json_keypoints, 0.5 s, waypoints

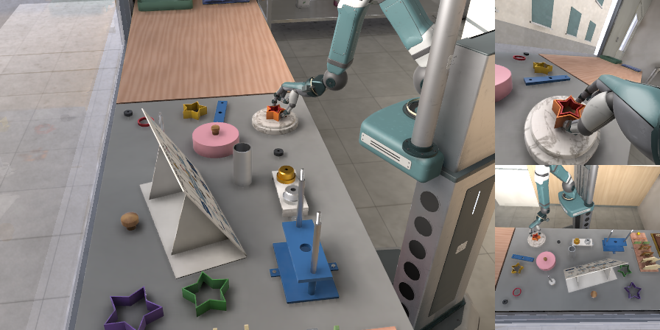R 483 218 53, 22 46 -86, 98 -6 21, 25, tips 14 19 124, 15 74 125, 7 44 66. Base. Camera -717 1144 873, 68 -45 -57, -56 -83 -1
{"arm": {"points": [457.3, 163.5, 156.1, 461.3, 219.8, 47.9, 505.2, 217.2, 57.5], "thumb": [14.4, 18.7, 124.2], "index": [14.5, 73.7, 125.3], "middle": [6.5, 43.8, 66.3]}, "base": [0.0, 0.0, 0.000]}

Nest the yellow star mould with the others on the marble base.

{"arm": {"points": [457.5, 163.3, 156.0, 458.0, 219.9, 47.0, 508.7, 217.0, 58.2], "thumb": [14.5, 14.6, 124.4], "index": [14.5, 78.7, 125.3], "middle": [6.6, 43.8, 72.5]}, "base": [-0.1, 0.0, -0.001]}
